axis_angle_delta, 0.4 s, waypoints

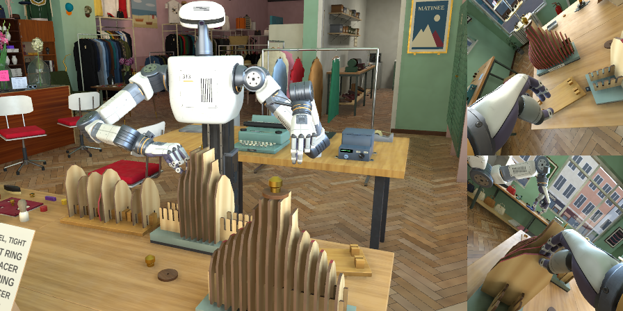R 506 85 242, 0 55 -83, 3 83 55, 4, tips 15 41 124, 22 61 126, 4 59 126, -10 40 67, -22 39 60. L 440 439 293, 0 0 -100, -98 -17 0, 23, tips 15 -28 124, 23 -66 126, 6 -66 125, -10 -40 66, -21 -39 59. Base. Camera 1703 600 637, -93 -27 -26, -28 96 -1

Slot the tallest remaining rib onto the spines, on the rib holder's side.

right position: -0.1 -0.2 1.2; gripper: 1.2; thumb: 0.0 -0.4 0.0; index: 0.0 0.3 0.0; middle: 0.0 0.5 0.0; ring: 0.0 0.0 0.0; little: 0.0 0.0 -0.1
left position: 0.0 0.0 0.0; gripper: 2.3; thumb: 0.0 0.1 0.0; index: -0.1 0.0 0.0; middle: 0.0 0.0 0.0; ring: 0.0 0.0 0.1; little: 0.0 0.0 0.0
base: 0.0 0.0 0.0
